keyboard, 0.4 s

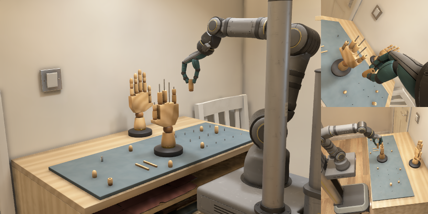R 106 194 1347, 0 100 0, -82 0 57, 11, tips 13 26 104, 20 51 105, 6 50 105. Base. Camera 474, -1 21 98, 100 3 0

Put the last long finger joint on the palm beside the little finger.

> a58 r47 s11 e11 x11
